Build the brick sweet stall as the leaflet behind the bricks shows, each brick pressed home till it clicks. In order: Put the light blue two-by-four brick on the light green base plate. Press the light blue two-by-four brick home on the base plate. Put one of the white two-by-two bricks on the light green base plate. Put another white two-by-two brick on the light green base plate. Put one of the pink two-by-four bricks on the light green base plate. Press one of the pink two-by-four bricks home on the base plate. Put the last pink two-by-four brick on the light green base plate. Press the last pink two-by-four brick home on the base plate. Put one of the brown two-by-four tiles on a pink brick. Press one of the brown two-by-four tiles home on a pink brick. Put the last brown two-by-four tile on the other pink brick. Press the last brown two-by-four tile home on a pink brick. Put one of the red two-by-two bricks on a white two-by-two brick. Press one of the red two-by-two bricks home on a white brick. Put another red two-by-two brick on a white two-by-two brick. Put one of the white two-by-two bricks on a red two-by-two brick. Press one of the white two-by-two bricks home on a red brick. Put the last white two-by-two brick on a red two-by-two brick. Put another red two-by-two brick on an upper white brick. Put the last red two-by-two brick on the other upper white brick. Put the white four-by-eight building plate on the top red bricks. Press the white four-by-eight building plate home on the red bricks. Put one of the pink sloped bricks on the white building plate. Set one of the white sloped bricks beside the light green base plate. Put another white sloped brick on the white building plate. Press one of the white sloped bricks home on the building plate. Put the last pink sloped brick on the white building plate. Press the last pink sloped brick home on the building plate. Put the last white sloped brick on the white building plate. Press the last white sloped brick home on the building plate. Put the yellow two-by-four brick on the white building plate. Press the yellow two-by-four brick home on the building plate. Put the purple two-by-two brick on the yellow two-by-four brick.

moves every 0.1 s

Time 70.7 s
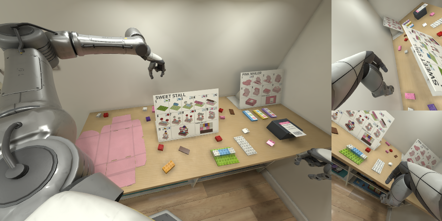C542 R641623300500600500485500599022t514524634i516577636m507547580r490543571e646548191 L482575420493599514412500453029t513481634i516417635m507453580r489456571e397520343 E529541

L482506521502520501500
L483516520502519501500
L484528520502519501500
L486541517502516501500
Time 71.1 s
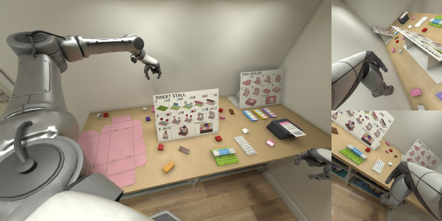C542 R640623300500600500485500599022t514524634i516577636m507547580r490543571e646548191 L476584429496598518402500478029t513481634i516417635m507453580r489456571e400525346 E529541

L489550514502513501500e512523514
L491555510501510500500e512525513
L493555507501508500500e512526512
L495556504501505500500
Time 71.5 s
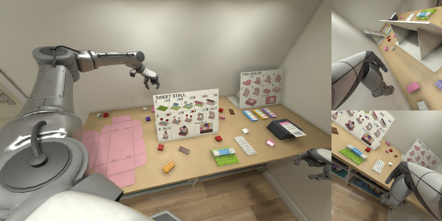C542 R640623300500600500485500599022t514524634i516577636m507547580r490543571e646548190 L473607433499598519400500492029t513481634i516417635m507453580r489456571e404535351 E529541

L496555503501504500500
L497555501
L498553501501502500500e513529509
L499547500
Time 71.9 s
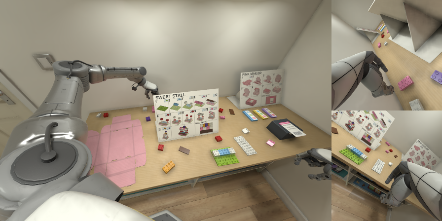C542 R640623300501600500485500599022t514524634i516577636m507547580r490543571e646548190 L472629434499598520400500495029t513481634i516417635m507453580r489456571e407547354 E529541

L499539499
L499532498
R499499499 L499524499
L500513499
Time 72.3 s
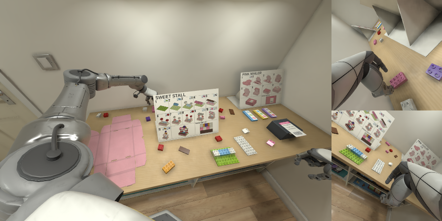C542 R640623300500600500485500599022t514524634i516577636m507547580r490543571e646548190 L471642434499598520400500495029t513481634i516417635m507453580r489456571e410555355 E529541

L500504499
hold
hold
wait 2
L500505499
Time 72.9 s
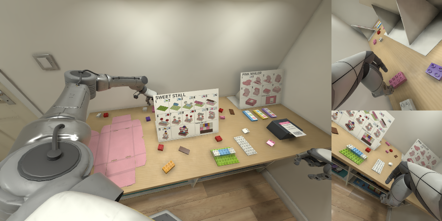C542 R640623300500600500485500599022t514524634i516577636m507547580r490543571e646548190 L472643434499598520400500495029t513481634i516417635m507453580r489456571e410556355 E529541

L501511499
L501517499
L501518500500500501500
L501517499e512511504
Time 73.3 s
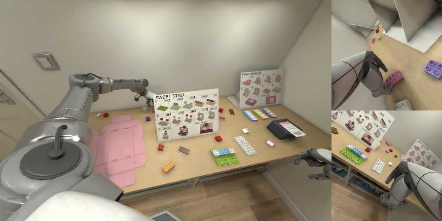C542 R640623300500600500485500599022t514524634i516577636m507547580r490543571e646548190 L472649434499598520400500495029t513481634i516417635m507453580r489456571e412561356 E529541

L500513499500500500500
L500508499
L500505498
hold
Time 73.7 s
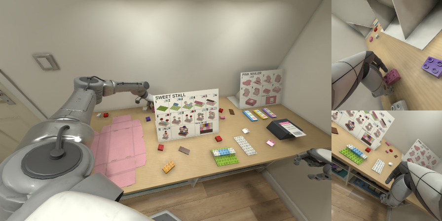C542 R640624300500600500485500599022t514524634i516577636m507547580r490543571e646548190 L472654434499598519400500495029t513481634i516417635m507453580r489456571e414563356 E529541

L499499499
Lt500498500i500501500
Lt501495500i500505500
hold
Li500505500
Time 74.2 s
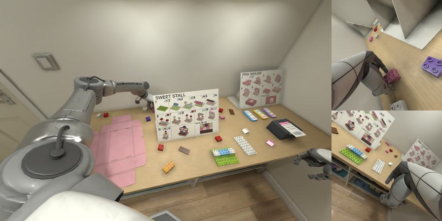C542 R640624300500600500485500599022t514524634i516577636m507547580r490543571e646548190 L472654434499598520400500495023t514477634i517421635m507453580r489456571e414563356 E529541

Lt501497501i500505500
hold
Lt501497500i500505500
Lt501496500i500505500
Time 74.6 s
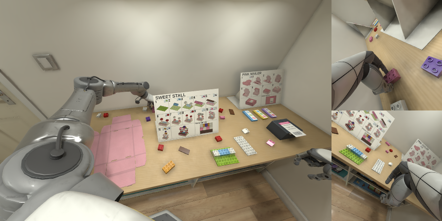C542 R640624300500600500485500599022t514524634i516577636m507547580r490543571e646548190 L472654434499598520400500495018t515474634i517426635m507453580r489456571e414563356 E529541

Lt501495500i500505500
Lt500499500i499500500
Lt501490497i501510497m500500499r500500499
L500499499t502480494i503521493m500500496r500500497
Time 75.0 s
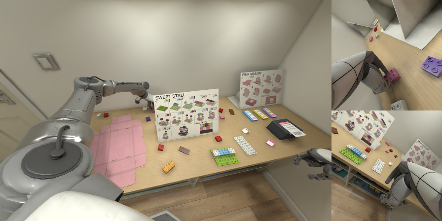C542 R640624300500600500485500599022t514524634i516577636m507547580r490543571e646548190 L472654434499598520400500495015t515472634i516428635m507453580r489456571e414563356 E529541

Lt503471490i505529489
Lt502472490m500500496r500500497
Lt503472490i504528489m500500497r500500497
Lt502472491m500500497r500500497
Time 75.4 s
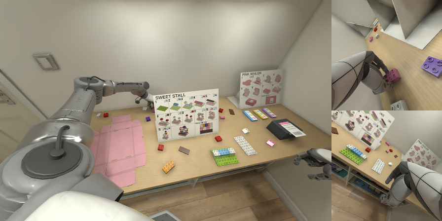C542 R640624300500600500485500599022t514524634i516577636m507547580r490543571e646548190 L472654434499598520400500495013t515470633i520429635m507453575r489456567e414563356 E529541

Lt503473491m500500497r500500497
L500497499t503472491m500500497r500499497
L500489499t503472490m500500497r500499497
L499479499t503472490m500500497r500499497
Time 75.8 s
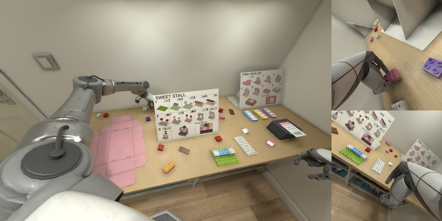C542 R640624300500600500485500599022t514524634i516577636m507547580r490543571e646548190 L472651434499598520400500495013t515470634i520429635m507453571r489455563e414562356 E529541

L499467498t503472490m500500497
L500459498t504472490m500499498r500499498e494474499
L501450498t504472491m500499498
L502445497t504472491m500499499r500499499
